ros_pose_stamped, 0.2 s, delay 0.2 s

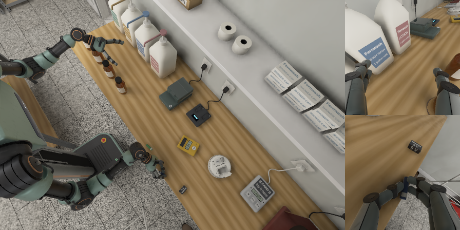R 426 -494 19, 17 -69 -71, -77 -54 34, 6, tips 0 -6 142, 12 18 147, -12 17 146. L 633 259 157, 63 -57 -53, -75 -63 -21, 126, tips 0 75 145, 12 -74 147, -12 -74 147. Camera 418 -502 1054, 25 23 -94, 79 -61 6
right_pose: {position: {x: 0.4259, y: -0.4945, z: 0.0192}, orientation: {x: 0.845, y: -0.372, z: 0.236, w: 0.303}}
right_gripper: {position: 0.0062}
right_thumb: {thumb_x: 0.0000, thumb_y: -0.0058, thumb_z: 0.1424}
right_index: {index_x: 0.0115, index_y: 0.0178, index_z: 0.1467}
right_middle: {middle_x: -0.0115, middle_y: 0.0173, middle_z: 0.1461}
left_pose: {position: {x: 0.6331, y: 0.2594, z: 0.1575}, orientation: {x: 0.772, y: -0.414, z: 0.468, w: 0.117}}
left_gripper: {position: 0.1261}
left_thumb: {thumb_x: 0.0000, thumb_y: 0.0752, thumb_z: 0.1454}
left_index: {index_x: 0.0115, index_y: -0.0741, index_z: 0.1465}
left_middle: {middle_x: -0.0115, middle_y: -0.0741, middle_z: 0.1465}

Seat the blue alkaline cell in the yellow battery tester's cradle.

right_pose: {position: {x: 0.4557, y: -0.4852, z: 0.0562}, orientation: {x: 0.887, y: -0.258, z: 0.273, w: 0.269}}
right_gripper: {position: 0.0000}
right_thumb: {thumb_x: 0.0000, thumb_y: 0.0012, thumb_z: 0.1394}
right_index: {index_x: 0.0115, index_y: 0.0167, index_z: 0.1466}
right_middle: {middle_x: -0.0115, middle_y: 0.0087, middle_z: 0.1432}
left_pose: {position: {x: 0.6331, y: 0.2588, z: 0.1578}, orientation: {x: 0.772, y: -0.414, z: 0.469, w: 0.116}}
